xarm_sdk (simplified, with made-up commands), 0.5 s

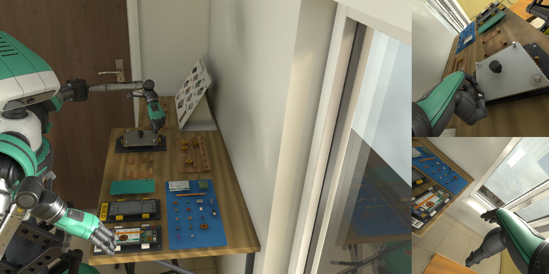R 322 -435 1029, 0 0 -100, 100 0 0, 96, tips 15 -12 123, 21 106 124, 4 106 125, -13 107 122, -28 104 102. L 498 446 887, 1 0 -100, -27 96 0, 9, tips 17 -30 107, 18 -64 108, 6 -44 65, -10 -42 57, -22 -41 52. Base. Camera 507 -1190 1761, 13 87 -48, 99 -13 3
right.set_servo_cartesian([322.0, -434.8, 1028.6, 179.8, 0.0, 90.0])
right.set_gripper_position(850)
right.move_thumb(15.0, -12.0, 123.1)
right.move_index(21.1, 105.6, 124.2)
right.move_middle(4.0, 106.3, 125.3)
right.move_ring(-12.5, 106.7, 121.6)
right.move_little(-28.1, 104.4, 102.2)
left.set_servo_cartesian([498.3, 445.5, 887.4, -179.8, 0.6, -164.1])
left.set_gripper_position(83)
left.move_thumb(17.1, -29.6, 106.5)
left.move_index(17.6, -63.7, 107.7)
left.move_middle(6.4, -44.3, 64.6)
left.move_ring(-10.3, -42.1, 57.2)
left.move_little(-21.7, -41.4, 51.8)
base.move(0.0, 0.0, 0.0)

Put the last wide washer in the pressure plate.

right.set_servo_cartesian([322.1, -434.9, 1028.6, 179.8, 0.0, 90.0])
left.set_servo_cartesian([498.3, 445.6, 887.3, -179.8, 0.7, -164.1])
left.set_gripper_position(133)
left.move_thumb(17.0, -26.2, 106.6)
left.move_index(17.6, -67.5, 107.8)
left.move_middle(6.4, -43.9, 69.6)
left.move_ring(-9.8, -40.6, 60.2)
left.move_little(-21.2, -39.4, 54.3)
